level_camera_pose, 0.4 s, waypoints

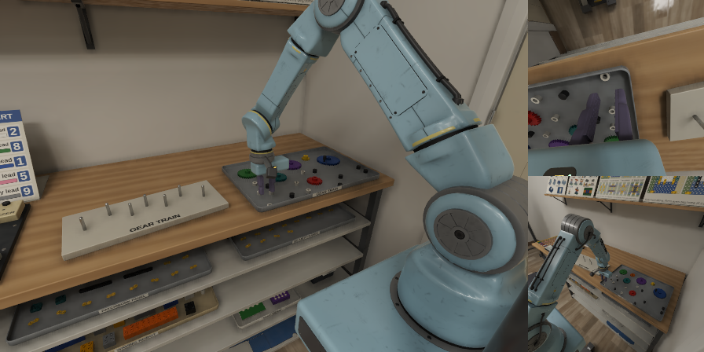R 3 389 679, 4 100 -9, -88 0 -47, 23. Camera 455, 1 45 89, 100 -1 0
R501597420504600491412500453023

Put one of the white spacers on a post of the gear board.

R504609419504600491412500453023
